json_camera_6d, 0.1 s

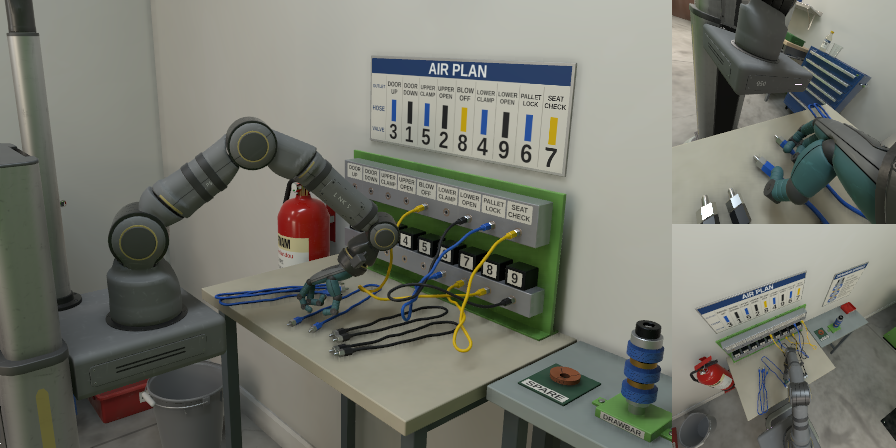R -38 185 1319, -15 99 -3, -90 -13 42, 13, tips 14 22 90, 14 57 92, 6 36 62. Base. Camera 1426, 0 -96 -28
{"arm": {"position": [-0.038, 0.185, 1.319], "rotation": [-0.409, -0.089, -0.908, -0.900, -0.126, 0.417], "gripper": 0.013, "thumb": [0.014, 0.022, 0.090], "index": [0.014, 0.057, 0.092], "middle": [0.006, 0.036, 0.062]}, "base": [0.000, 0.000, 0.000]}

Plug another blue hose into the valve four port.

{"arm": {"position": [-0.037, 0.187, 1.321], "rotation": [-0.413, -0.091, -0.906, -0.898, -0.125, 0.422], "gripper": 0.013, "thumb": [0.014, 0.021, 0.090], "index": [0.015, 0.057, 0.091], "middle": [0.006, 0.036, 0.062]}, "base": [0.000, 0.000, 0.000]}
